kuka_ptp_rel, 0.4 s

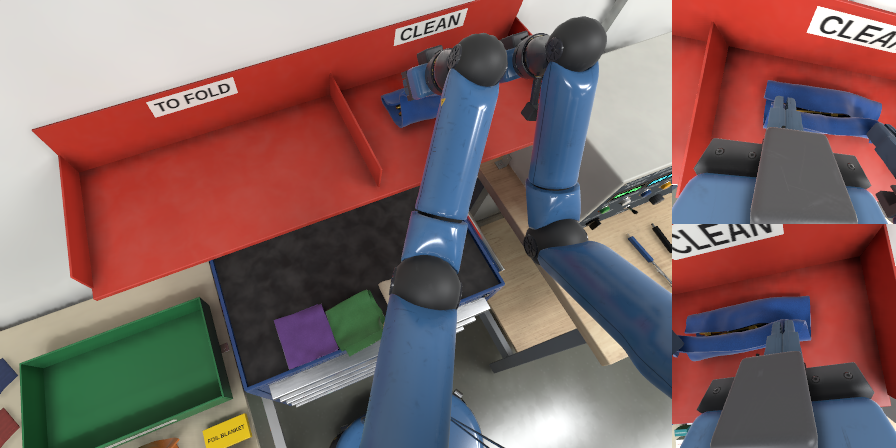R joints 12 48 99 8 -107 -7, 711 -323 405, 64 -1 -77, -1 -100 0, 5. L joints -37 66 59 -22 -91 29, 725 -164 418, 64 -1 -77, -1 -100 0, 4. Torso joints 844. Base. Camera 244 177 991, 42 -15 -90, -38 -93 -2

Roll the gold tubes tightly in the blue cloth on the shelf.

R: PTP_REL {A1 0.80, A2 -3.83, A3 7.66, A4 1.13, A5 -1.12, A6 0.39}
R: GRIP(4.5)
L: PTP_REL {A1 -2.21, A2 -5.50, A3 11.34, A4 -2.83, A5 -3.70, A6 -0.67}
L: GRIP(4.2)
